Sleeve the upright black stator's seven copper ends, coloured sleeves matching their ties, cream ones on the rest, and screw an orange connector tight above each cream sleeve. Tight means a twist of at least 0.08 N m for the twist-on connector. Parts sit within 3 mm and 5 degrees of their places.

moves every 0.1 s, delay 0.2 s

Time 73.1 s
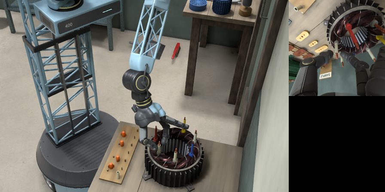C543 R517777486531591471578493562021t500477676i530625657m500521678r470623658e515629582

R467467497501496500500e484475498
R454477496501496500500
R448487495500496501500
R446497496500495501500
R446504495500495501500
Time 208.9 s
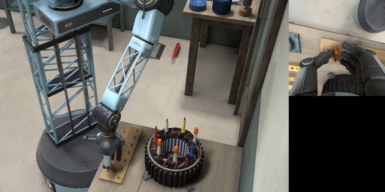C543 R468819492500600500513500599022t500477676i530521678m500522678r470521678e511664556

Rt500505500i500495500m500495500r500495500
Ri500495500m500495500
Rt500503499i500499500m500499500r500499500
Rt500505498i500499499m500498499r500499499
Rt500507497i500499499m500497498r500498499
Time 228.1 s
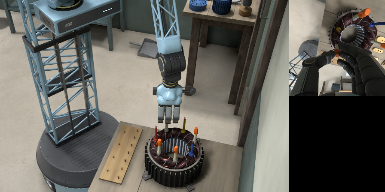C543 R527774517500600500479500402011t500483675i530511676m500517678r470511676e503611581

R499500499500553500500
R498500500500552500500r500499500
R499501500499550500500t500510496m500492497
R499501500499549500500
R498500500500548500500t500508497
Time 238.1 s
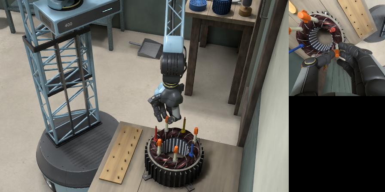C543 R527775517499600500461500592011t500483675i530512676m500517679r470511676e526633607

R500501502500543500500
R500501501500543500500
R500501502500543500500
R500501502500535500500
R501501502500525500500
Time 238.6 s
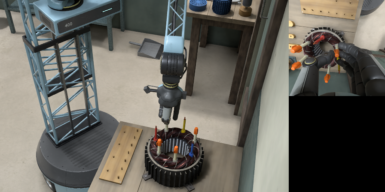C543 R527775517499600500538501592011t500482676i530512676m500517679r470511676e529640612

R501501502500520500500
R501501502500518500500
R501501502500518500500
R501501502500518500500
R501501502500518500500
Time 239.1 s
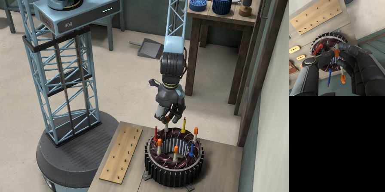C543 R527775517499600500574501567011t500482676i530512676m500517679r470511676e531643614

R501501502500517499500
R501501501500517499500
R501501501500518500500e503508504
R501501502500515500500
R501501502500509500500
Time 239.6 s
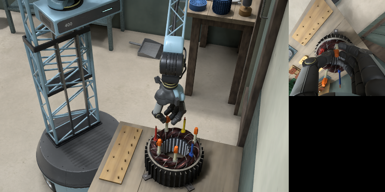C543 R527775517499600500593501536012t500482676i530512676m500517679r470511676e532645616

R501501502501506500500
R501501501501506500500
R500500500500498500500
hold
hold
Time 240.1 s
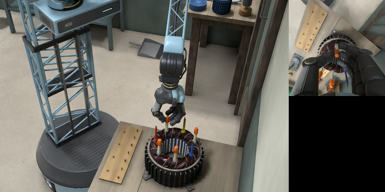C543 R527775517499600500597501525012t500482676i530512676m500517679r470511676e532646616

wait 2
R500499500t500505498m500495498
R500498500t500501500m500499500
R500497500t500499500i500501500m500501500r500501500
R500494500t500499500
R500488500t500499499i500502500m500501499r500502500
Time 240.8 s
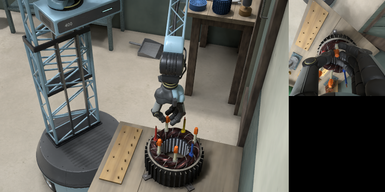C543 R527775517499600500596501529014t500482676i530512676m500518679r470511676e532646616

R500482500t500499499i500502500r500502500
R499473501t500495500i500507501m500505500r500507501
R496465502499500500500t500498500i500504501m500501499r500505501
R490459507497500497500t500496501i500507502m500503500r500508502
R483456512494500494500t500494500i500509501m500505499r500509501
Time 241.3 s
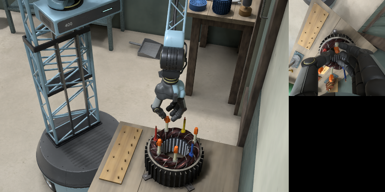C543 R527765517499600499596501529019t500479676i530516676m500521679r470515676e530638619

R474458518491500492500t500490500i500512501m500509500r500511501e481454532
R468464521490500490500t500488500i500513501m500511500r500512501e477454533
R466473524490500490500t500487500i500513500m500512500r500512500
R466480523491500492500t500487500i500512500m500512500r500513500
R470486519493500494500t500487500i500512500m500512500r500513500
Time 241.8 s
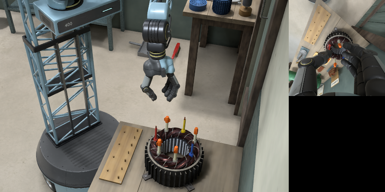C543 R515745525513598486595492530038t500469676i530530678m500530678r470529678e519615634

R477491516495500495500t500489500i500510500m500510500r500511500
R484495510496500497500
R490497507497500498500
hold
hold
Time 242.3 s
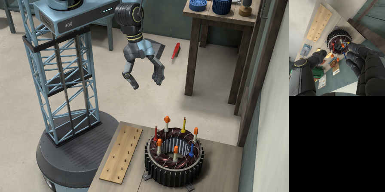C543 R503739533523594475594486531068t500454676i530544678m500544678r470544678e511604640

hold
hold
hold
hold
hold
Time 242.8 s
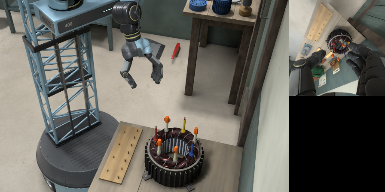C543 R502739533523594474594485531069t500453676i530545678m500545678r470545678e511603640

hold
hold
hold
hold
hold
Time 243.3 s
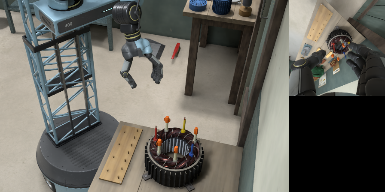C543 R502739533523594474594485531069t500453676i530545678m500545678r470545678e511603640

hold
hold
hold
hold
hold
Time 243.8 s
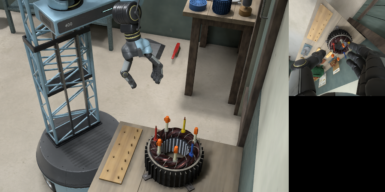C543 R502739533523594474594485531069t500453676i530545678m500545678r470545678e511603640

done
